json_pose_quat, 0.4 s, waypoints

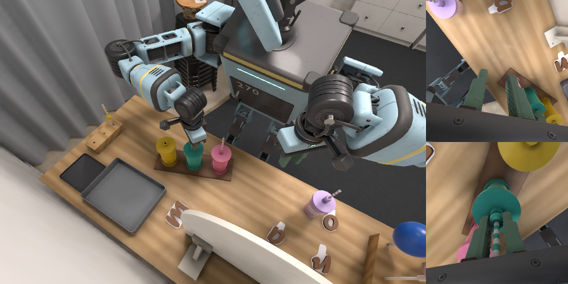R 397 -106 158, 0 1 -100, -50 -86 -1, 18. L 389 196 342, 0 1 -100, 74 -67 -1, 28. Base. Camera 720 159 814, -47 -27 -84, -55 84 4
{"right": {"position": [0.397, -0.106, 0.158], "rotation": [0.003, -0.965, 0.260, -0.001], "gripper": 0.018}, "left": {"position": [0.389, 0.196, 0.342], "rotation": [0.007, -0.915, -0.404, -0.001], "gripper": 0.028}, "base": [0.000, 0.000, 0.000]}

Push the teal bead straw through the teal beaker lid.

{"right": {"rotation": [0.002, -0.966, 0.260, -0.006], "gripper": 0.030}, "left": {"rotation": [0.003, -0.916, -0.401, 0.004]}, "base": [0.001, 0.001, 0.001]}
